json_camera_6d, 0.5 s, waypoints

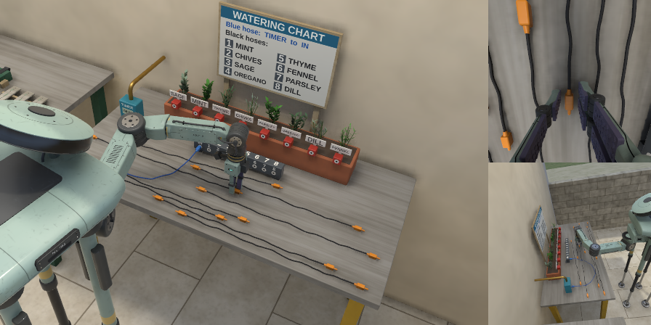R -37 90 1816, -6 74 67, 42 -59 69, 26. Base. Camera 1320, 6 -74 -67
{"arm": {"position": [-0.037, 0.090, 1.816], "rotation": [-0.904, -0.328, 0.274, 0.423, -0.590, 0.688], "gripper": 0.026}, "base": [0.000, 0.000, 0.000]}

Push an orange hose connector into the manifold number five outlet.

{"arm": {"position": [-0.037, 0.089, 1.816], "rotation": [-0.904, -0.328, 0.274, 0.423, -0.591, 0.687], "gripper": 0.000}, "base": [0.000, 0.000, 0.000]}
